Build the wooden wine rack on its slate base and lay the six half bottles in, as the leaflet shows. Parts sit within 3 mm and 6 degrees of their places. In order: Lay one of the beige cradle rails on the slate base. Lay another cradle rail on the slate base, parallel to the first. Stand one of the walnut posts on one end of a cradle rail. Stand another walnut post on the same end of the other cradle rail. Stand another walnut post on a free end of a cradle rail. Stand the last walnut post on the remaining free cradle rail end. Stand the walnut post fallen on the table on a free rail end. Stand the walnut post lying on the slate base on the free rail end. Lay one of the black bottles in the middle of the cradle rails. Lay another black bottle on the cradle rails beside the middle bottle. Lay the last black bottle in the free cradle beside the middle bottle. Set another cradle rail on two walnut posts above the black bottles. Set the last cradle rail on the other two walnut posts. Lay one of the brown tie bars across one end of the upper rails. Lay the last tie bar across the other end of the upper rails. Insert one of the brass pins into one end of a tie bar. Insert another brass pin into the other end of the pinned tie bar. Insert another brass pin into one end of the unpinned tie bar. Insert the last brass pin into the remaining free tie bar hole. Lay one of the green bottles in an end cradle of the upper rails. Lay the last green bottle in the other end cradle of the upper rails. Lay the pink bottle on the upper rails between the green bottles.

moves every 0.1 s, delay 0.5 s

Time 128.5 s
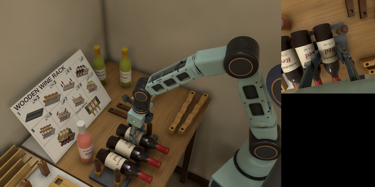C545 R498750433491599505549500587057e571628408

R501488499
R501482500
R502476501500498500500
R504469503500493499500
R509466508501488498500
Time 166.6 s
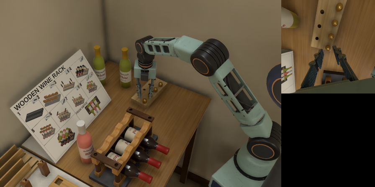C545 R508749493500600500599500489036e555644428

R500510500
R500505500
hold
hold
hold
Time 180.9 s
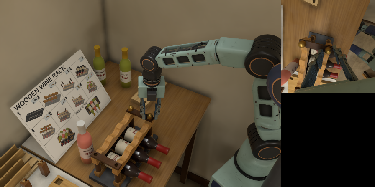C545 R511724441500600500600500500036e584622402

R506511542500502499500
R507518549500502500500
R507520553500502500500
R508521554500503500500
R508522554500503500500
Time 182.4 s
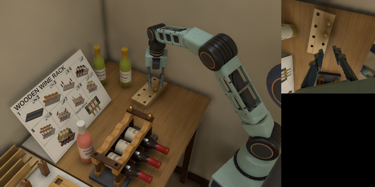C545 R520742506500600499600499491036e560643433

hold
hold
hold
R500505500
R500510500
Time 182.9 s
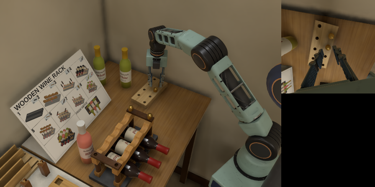C545 R521749513501600499599499489036e558648439

R500516500
R500518501
R500515501
R501510500
hold
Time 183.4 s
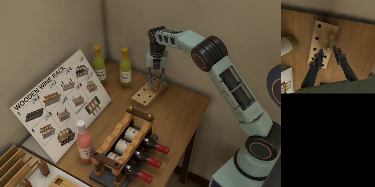C545 R521751512501600499599499489036e557649439

R500501500500500501500
hold
hold
R500499500500500500479
hold
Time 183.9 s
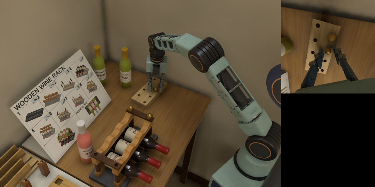C545 R522758513500600500599500489036e556651441

R500500500
hold
hold
hold
R500500500
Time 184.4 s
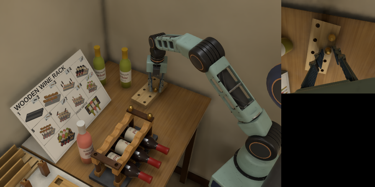C545 R522758513500600499599500489022e556651441

R500495500500500500490
R500489500
R500482500
R498478498
R492477492500498500500
R484477483500496500500
R473479472500494500500
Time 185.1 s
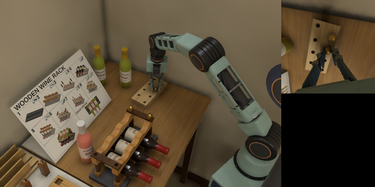C545 R521756513500600500599500489022e557650440

R466481463500492499500
R461484458500491499500
R459485456500490500500
R459485455500489501500
R461485456499489500500
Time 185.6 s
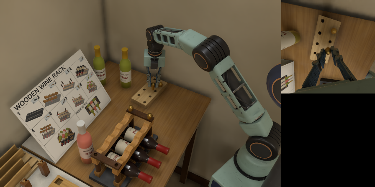C545 R515744506499600500600501495022e558645434

R463485454499490500500
R465485452500491500500
R468484450500493500500
R470485448499495500500e493499477
R472485448e495499476
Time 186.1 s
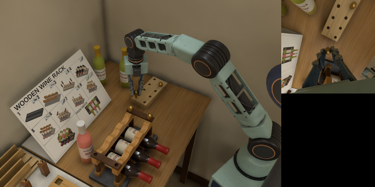C545 R493735481500600500599500514022e554642422

R476485446
R479484445
R482485444
R483484441
R485485442
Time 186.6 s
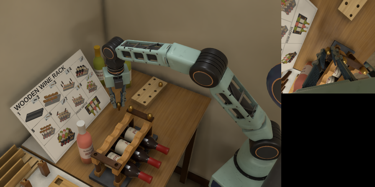C545 R476727453501600500597499525022e551641410

R486485442
R487488444
R489493451
R491498461
R494504476
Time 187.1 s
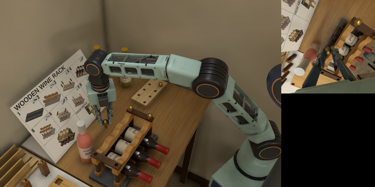C545 R465717419501600500597499525022e550641398

R497508488
R499505496
R500501499500499501500
hold
R501500500500500500500
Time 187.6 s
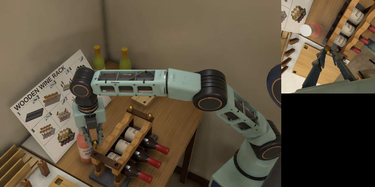C545 R461715398501600500597499525022e548643390

hold
R500504501
R501507501
R501510501
R500510500
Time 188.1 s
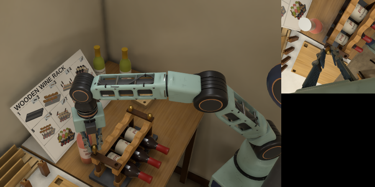C545 R461717397500600500597500526022e548643389

R500511500
R500510500
R500508500
R500507500
R500505500
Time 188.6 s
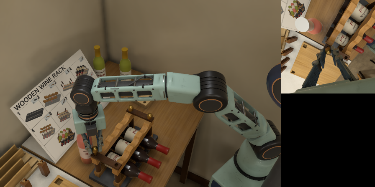C545 R461721397500600500597500526022e548643389

R500503500
hold
hold
R500500500
hold
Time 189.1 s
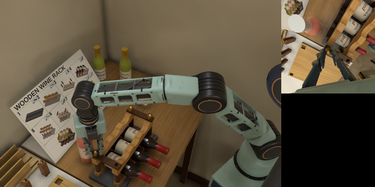C545 R461725397500600500597500526022e548643389

hold
hold
R500500500500500500514
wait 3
R500499500
R500495500
R500488501
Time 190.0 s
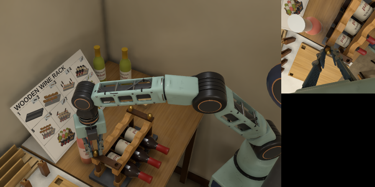C545 R461725397500600500597500526027e548643389

R501480502
R505475508500501500500
R511475519500502500500
R518480532500502500500
R524489545500503500500
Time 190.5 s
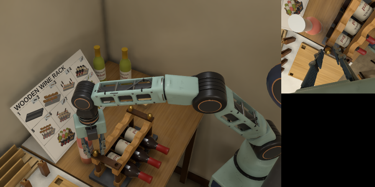C545 R461724397500600500597500526036e548643389

R528496552500503499500
R530501555500504499500
R530504554500504500500
R530507554501504500500
R530508554501505499500
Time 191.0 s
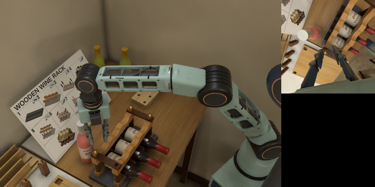C545 R467712408500600500597500523036e555637394

R529508553500505499500
R530508554500505500500
R529507553501505500500
R530507553501505500500
R529508554500504500500e499504517
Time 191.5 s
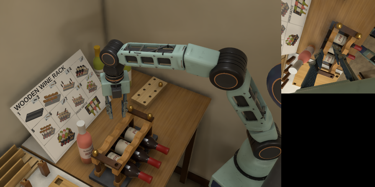C545 R483714438500600500599500516036e563632404

R530508554500504500500
R529508553501505499500
R529508553501505500500
R529510552501505500500
R530512553501505500500
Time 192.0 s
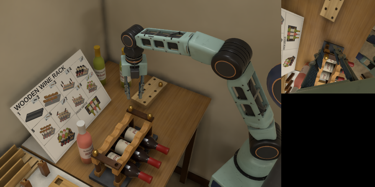C545 R499718468500600500600500506036e565632413

R528517551500504500500
R527524549500504500500
R523533544501503500500
R519538535501503500500
R512539523501503500500
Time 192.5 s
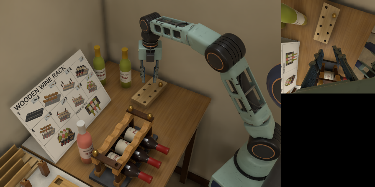C545 R515723497500600500600500497036e564637428

R507534512
R503524505
R501513501501501500500
R500506500
hold
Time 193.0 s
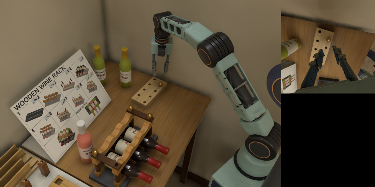C545 R528742521500600499600500490036e561648444

hold
R500504500
R499510500
R499516500
R500519500500499501500
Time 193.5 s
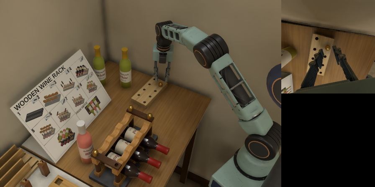C545 R529749523500600500599500489036e560650445

R500516500
R500510500
R500505500
hold
hold
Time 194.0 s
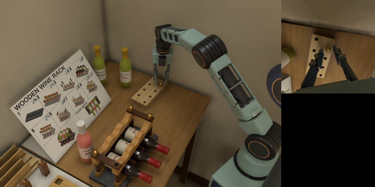C545 R529755522500600500599500489036e559652447

hold
R500500500500500500479
hold
hold
hold
hold
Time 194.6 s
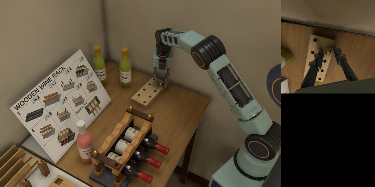C545 R529758523499600500599501490036e559653447

hold
R500497500
R500492500500500500490e498498496
R500485500
R499480499
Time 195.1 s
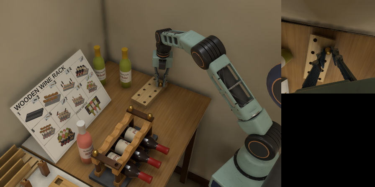C545 R529758523499600500599501490022e559653447

R499474495
R496468488500499500500
R491465476500498500500
R486466463500497499500
R483470453500497499500
R481473448499497500500
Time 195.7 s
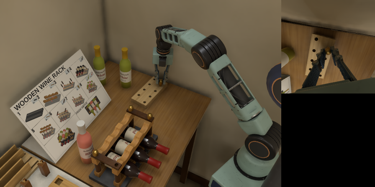C545 R529751522499600500599501490022e560650445

R481477448499497500500
R480480446499496500500
R480482445499496499500
R480482445499496499500
R480483445499495500500
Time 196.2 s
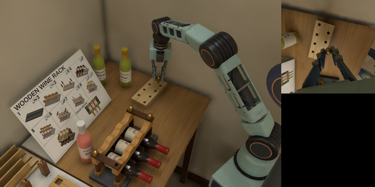C545 R522733504500600501600501494022e564637428

R480483445499495500500
R479482445499496500500
R479482445499496500500
R480482445499495500500
R480482446499495500500
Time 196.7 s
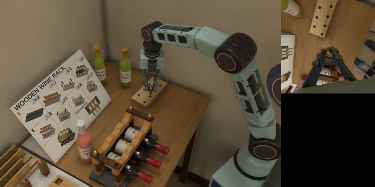C545 R511722474500600501600500502022e572628412

R480483445500495500500
R479482445500495500500
R479482445499496500500
R480484446499496500500
R480487444499496500500e491504484
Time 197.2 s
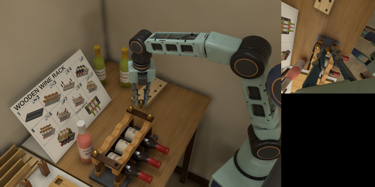C545 R499712441500600500599500512022e577625402

R479491443500496500500
R479501446500497500500
R483512454499497500500
R487522464499497501500
R491529477
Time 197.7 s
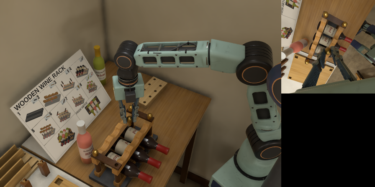C545 R489703414500600500598500519022e575625395

R495528488499499501500
R498521495499499500500
R500511499
R500504500
hold
